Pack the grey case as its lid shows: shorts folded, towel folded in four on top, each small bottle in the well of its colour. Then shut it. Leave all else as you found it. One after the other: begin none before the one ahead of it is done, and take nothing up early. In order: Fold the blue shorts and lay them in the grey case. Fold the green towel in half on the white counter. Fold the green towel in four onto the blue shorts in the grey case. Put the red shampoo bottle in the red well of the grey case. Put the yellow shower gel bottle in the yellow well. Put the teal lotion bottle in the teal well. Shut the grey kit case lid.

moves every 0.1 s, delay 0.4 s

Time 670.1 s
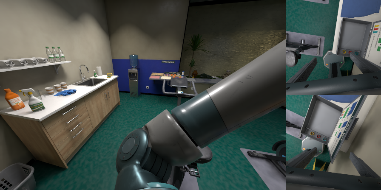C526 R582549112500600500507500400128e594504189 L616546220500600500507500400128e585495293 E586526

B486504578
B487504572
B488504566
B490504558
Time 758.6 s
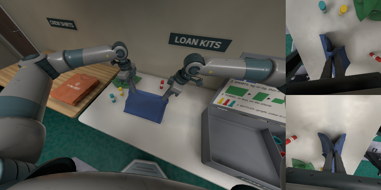C549 R533614343472595511463500407008e631548306 L487615359519598493537500593009e393556338 E507549

R513463490 L512462491
R512463490 L511462490
R512462490 L512461491e514476504
R512463489 L511461490e516476504
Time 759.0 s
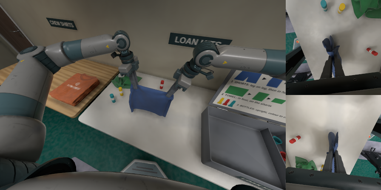C549 R537602340472595511463500407008e635540301 L491603356519598493537499593009e397549340 E507549

R512465490 L511463491e515476503
R508475493 L507474493
R504486496 L503486496
hold
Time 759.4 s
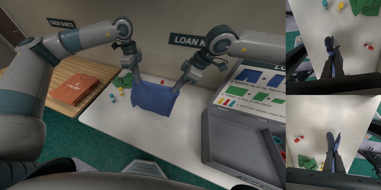C549 R542590337472595511463500407008e638534297 L495590353519598493537500593009e401542341 E507549

hold
hold
hold
hold
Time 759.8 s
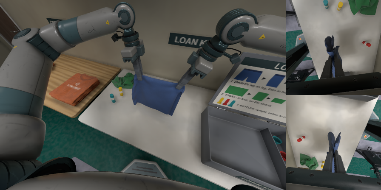C549 R544584335472595511463500407008e639531295 L497584352519598493537500593009e403537341 E507549

hold
hold
hold
hold
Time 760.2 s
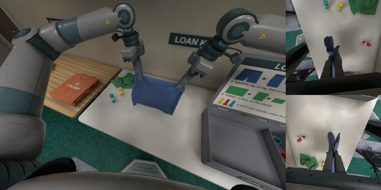C549 R544583335472595511463500407008e639531295 L498584352519598493537500593009e403537341 E507549

hold
hold
hold
hold
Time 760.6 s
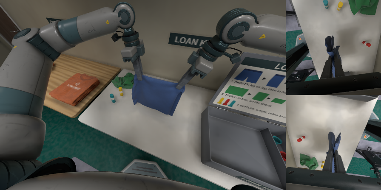C549 R544584335472596511463500407008e639531295 L498584352519598493537500593009e403537341 E507549

hold
hold
hold
hold
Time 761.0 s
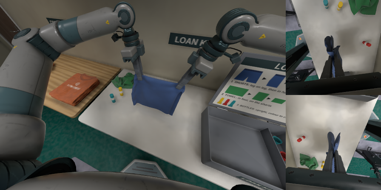C549 R544583335472596511463500407008e639531295 L498584352519598493537500593009e403537341 E507549

hold
hold
hold
hold
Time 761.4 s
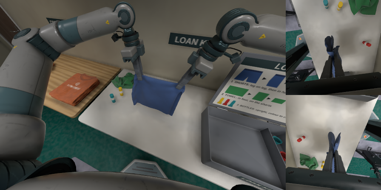C549 R544583335472596511463500407008e639531295 L498584352519598493537500593009e403537341 E507549

hold
hold
L499498499
R500495499e499495501 L499493499e502495501
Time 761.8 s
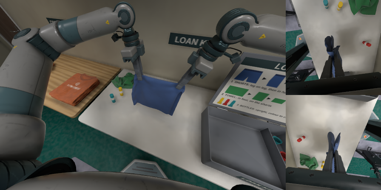C549 R544583335472596511463500407008e639531295 L498584352519598493537500593009e403537341 E507549

R500486499e499486501 L499485499e502487501
R500476499e499477501 L499476499e502478501
R499471498e499473501 L499471499e502473501
R499471498e499474501 L498470499e502473501
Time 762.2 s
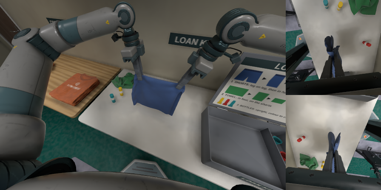C549 R544584335472596511463500407008e639531294 L498584352519598493537500593009e403537341 E507549

R499476498e499477502 L498475499e501477501
R500485499 L499484499e502486501
Le502494501
hold
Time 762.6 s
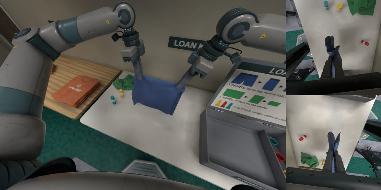C549 R544583335472595511463500407008e639532294 L498584352519598493537500593009e404538341 E507549

hold
hold
L498498499
hold
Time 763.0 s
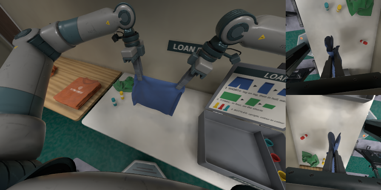C549 R544584335472596511463500407008e639531295 L498584352519598493537500593009e404538341 E507549

hold
hold
B500497498
B499488489
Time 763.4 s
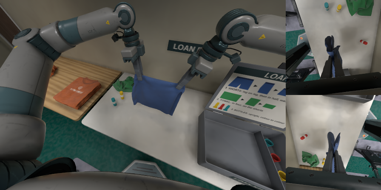C549 R544584335472596511463500407008e639531294 L498584352519598493537500593009e403537341 E507549

B498474475
B497460462
B495448451
B494440443
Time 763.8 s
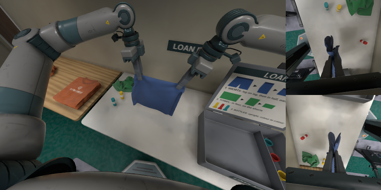C549 R544584335473596511463500407008e641531294 L498584352520598493537500593009e405538341 E507549

B493436439
B494437440
B494441443
B495449450
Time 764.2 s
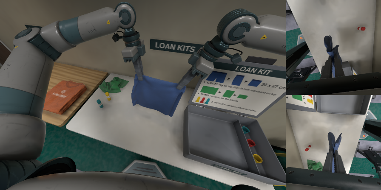C549 R545584335472596511463500407008e640531293 L498584351519598492537500593009e405537341 E507549

B496459460
B498472473
B499487487
hold
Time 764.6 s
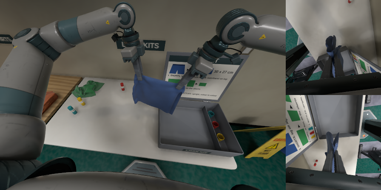C549 R543584335472595511463500407008e638531294 L497584351518598493537500593008e402537341 E507549

hold
hold
hold
hold
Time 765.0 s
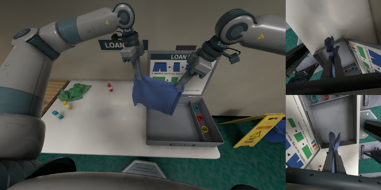C549 R542584335472595511463500407008e637531296 L496584352518598493537500593008e401538341 E507549

L502498498500500501500
L499499499
hold
hold
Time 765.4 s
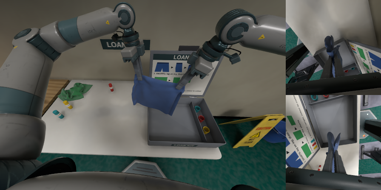C549 R544584335472596511463500407008e639531294 L498584352519598493537500593008e404538341 E507549

hold
hold
hold
R500499499 L500499498
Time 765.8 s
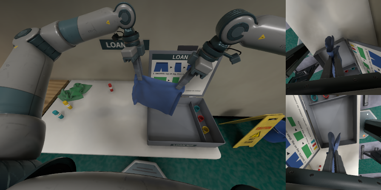C549 R544584335472596511463500407008e639531294 L498584352519598492537500593008e404537341 E507549

hold
R499499499 L499499499
hold
hold
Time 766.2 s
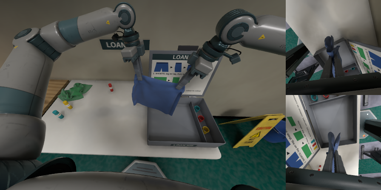C549 R544584335472595511463500407008e639531295 L498584352519598492537500593008e404538341 E507549

hold
hold
hold
hold
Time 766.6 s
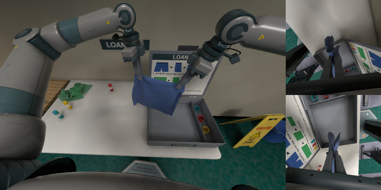C549 R544584335472596511463500407008e639531295 L498584352519598492537500593008e404538341 E507549

hold
hold
hold
hold
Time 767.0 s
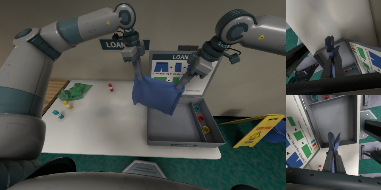C549 R544584335472596511463500407008e639531295 L498584352519598492537500593008e404538341 E507549

hold
hold
hold
hold
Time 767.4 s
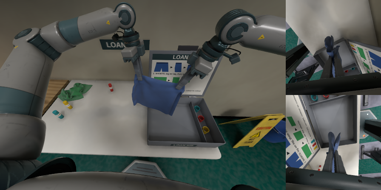C549 R544584335472596511463500407008e639531295 L498584352519598492537500593008e404538341 E507549

R511499502501498500500 L509499499501498500500
R522500506502495500500 L520500499502495499500
R531501510503493499500 L529501499503493499500
R534501511503493499500 L532501499504492500500
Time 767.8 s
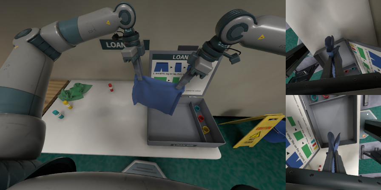C549 R544584335472596511463500407008e639531295 L498584352519598492537500593008e404538341 E507549

R534501511504493499500 L531501500504493500500
R533501511504493499500 L530500500504493499500
R532500511504493499500 L529500500503493499500
R531500511503493499500 L529500499503493499500
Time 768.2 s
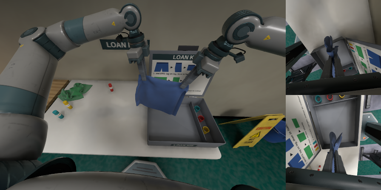C549 R552585338472595511470502405008e644534290 L506585352519598496531498595008e410537343 E507549

R531500511503493499500 L529500499503492499500
R532501511503493499500e509504486 L530501500504492499500
R532501511504493498500 L530501500504492499500
R532500511504493498500 L530501500504493499500
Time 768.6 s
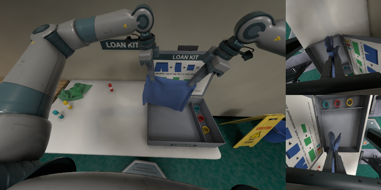C549 R562585342472595513477506403008e648537285 L515585352520598501524494597008e417535345 E507549

R531500511504493499500 L529500499504493499500
R531500512503493499500 L529500500504493498500
R531500511503493499500 L529500499503493498500
R530501511504493499500 L527502500503493499500
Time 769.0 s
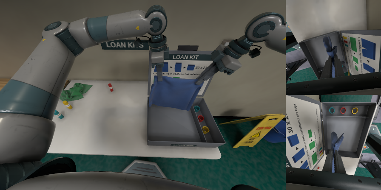C549 R575586347472595514487510401008e652539278 L527586352520598507514490599008e429533347 E507549

R520508510 L518508502503495499500
R510516509504498499500 L509516505504497500500e510505501
R502522508 L501522507504499499500
R499524508504500499500 L498524508504500499500
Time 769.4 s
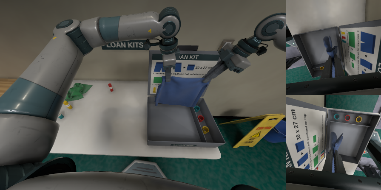C549 R586586351471594515495514401007e654541274 L537587353520597512505487599009e439532347 E507549

R498524507504500499500 L497524507503500500500
R499524507 L498524507503500500500
R500523507504500499500 L499523507503500500500
R500523507 L499524507504500500500
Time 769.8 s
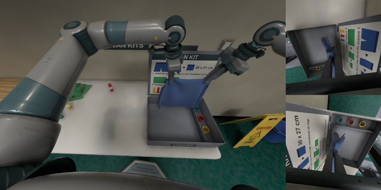C549 R588593354471594517497517402007e655545273 L540594355521596517503482598009e441535348 E507549

R499523507504500500500e499509502 L499524507
R499524507504500500500e500510501 L498524507504500500500
R499524507504500500500e500509501 L498524507
R499522507 L499522507503500500500
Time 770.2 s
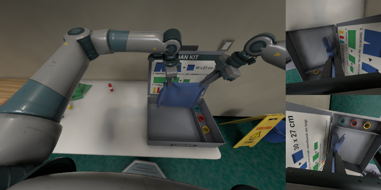C549 R589602357471593521497521402007e655549273 L540602358521596520503479598009e441540348 E507549

R499515504502500500500 L499515504
L499507502502500500500
hold
hold
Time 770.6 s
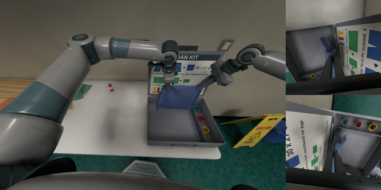C549 R589611360471593524497525403007e655552273 L540611361520595523503476597009e441545349 E507549

hold
hold
hold
R499498500 L497498499
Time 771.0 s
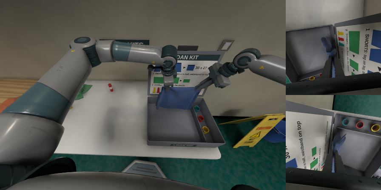C549 R589613361471592525497526403007e655553273 L540613361520595525503474597009e441546349 E507549

R498498500 L496498499
hold
hold
L498499499
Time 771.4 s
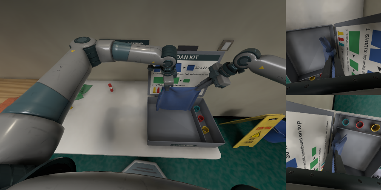C549 R589613361471592525497526403007e655553273 L540613361520595524503474597009e441546349 E507549

R499499499
hold
hold
hold
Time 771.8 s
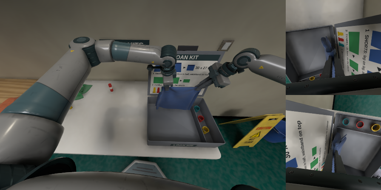C549 R588613361471592525497526403007e655553273 L540613361520595525503474597009e441546349 E507549

hold
hold
hold
hold
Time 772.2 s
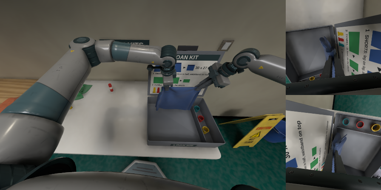C549 R588613361471592525497526403007e655553273 L540613361520595525503474597009e441546349 E507549

hold
hold
hold
hold
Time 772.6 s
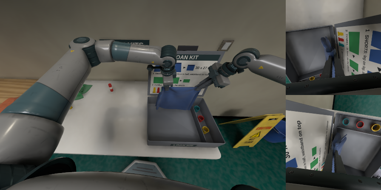C549 R588613361471592525497526403007e655553273 L540613361520595525503474597009e441546349 E507549

hold
hold
hold
hold
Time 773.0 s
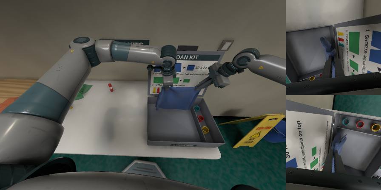C549 R588613361471592525497526403007e655553273 L540613361520595525503474597009e441546349 E507549

hold
hold
hold
R495504506503500499500 L494504506502500499500
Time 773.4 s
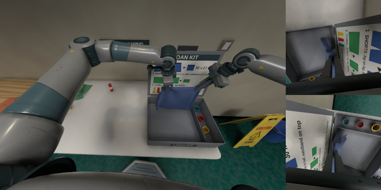C549 R588613361471592525497526403007e655553273 L540613361520595525503474597009e441546349 E507549

R491509512505500499500 L491510512504500499500
R491514510 L490515510504499500500
R494515502 L493515503503499500500
R498514495 L497515495
R500514490 L499514491
